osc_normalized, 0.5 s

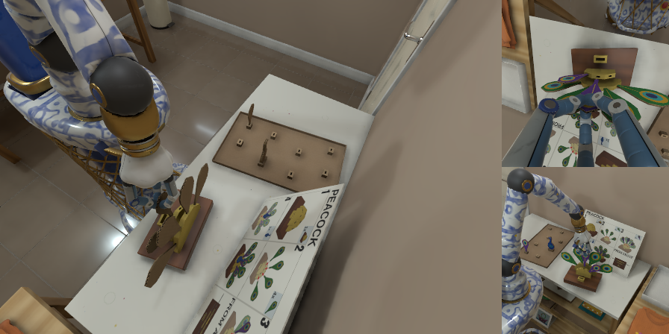R 439 -164 212, 8 -24 -97, 34 92 -20, 0, tips 0 -7 144, 6 1 145, -8 5 146. Base. Camera 682 -246 669, -22 47 -85, 87 48 4

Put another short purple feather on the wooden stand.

[-0.008, 0.004, -0.107, 0.000, 0.000, 0.000, 0.38, 0.000, 0.000, 0.000, 0.000, 0.000, 0.000, 0.000, 0.000, 0.000, 0.000, 0.000, 0.000]
